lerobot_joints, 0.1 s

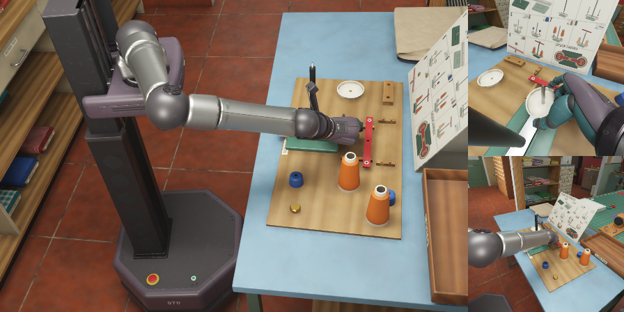R joints 68 84 64 86 -37 24 -8, 613 -115 57, 1 56 -83, 100 0 1, 54, tips 15 1 125, 15 94 126, 6 45 62, -10 43 56, -22 42 51. Torso joints 774. Base. Camera 465 -1248 1186, -10 68 -73, 99 3 -11
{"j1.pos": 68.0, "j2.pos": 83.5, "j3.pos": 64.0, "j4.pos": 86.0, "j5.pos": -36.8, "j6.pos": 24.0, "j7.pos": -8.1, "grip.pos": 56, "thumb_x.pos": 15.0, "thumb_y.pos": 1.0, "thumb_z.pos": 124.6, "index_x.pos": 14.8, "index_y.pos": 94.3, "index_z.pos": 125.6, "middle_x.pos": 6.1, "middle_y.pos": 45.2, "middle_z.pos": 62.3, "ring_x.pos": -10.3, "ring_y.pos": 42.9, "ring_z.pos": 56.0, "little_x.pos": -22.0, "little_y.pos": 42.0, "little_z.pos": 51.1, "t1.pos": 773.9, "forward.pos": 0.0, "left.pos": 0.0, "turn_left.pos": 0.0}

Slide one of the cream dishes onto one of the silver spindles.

{"j1.pos": 67.9, "j2.pos": 84.0, "j3.pos": 63.7, "j4.pos": 85.8, "j5.pos": -37.0, "j6.pos": 23.6, "j7.pos": -8.4, "grip.pos": 40, "thumb_x.pos": 16.0, "thumb_y.pos": 14.0, "thumb_z.pos": 124.9, "index_x.pos": 15.8, "index_y.pos": 82.3, "index_z.pos": 126.6, "middle_x.pos": 6.1, "middle_y.pos": 44.4, "middle_z.pos": 63.1, "ring_x.pos": -10.7, "ring_y.pos": 42.5, "ring_z.pos": 55.6, "little_x.pos": -21.6, "little_y.pos": 41.9, "little_z.pos": 51.0, "t1.pos": 773.9, "forward.pos": 0.0, "left.pos": 0.0, "turn_left.pos": 0.0}
